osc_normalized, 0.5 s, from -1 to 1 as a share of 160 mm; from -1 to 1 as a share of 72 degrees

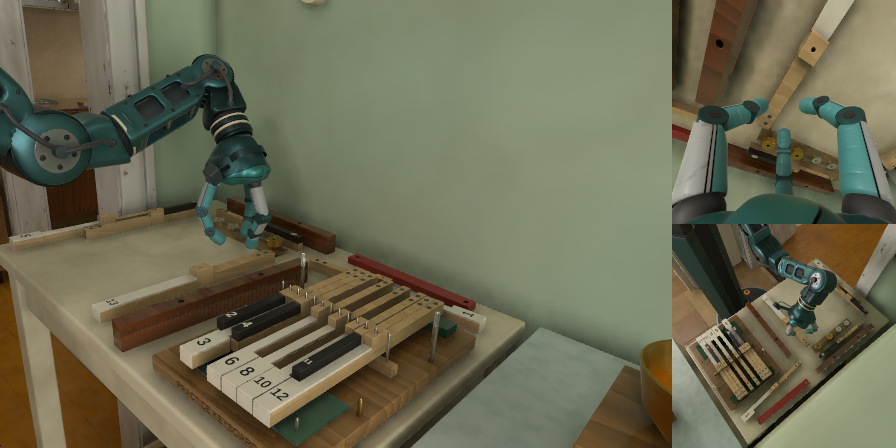R 436 -331 60, 0 -1 -100, 62 79 0, 42, tips 0 -30 152, 25 15 153, -25 15 153. Base. Camera -321 -524 358, 94 5 -33, 7 -100 6

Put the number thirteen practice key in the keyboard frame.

[0.001, -0.007, -0.132, 0.005, 0.003, 0.007, 0.43, 0.000, 0.000, 0.000, 0.000, 0.000, 0.000, 0.000, 0.000, 0.000, 0.000, 0.000, 0.000]
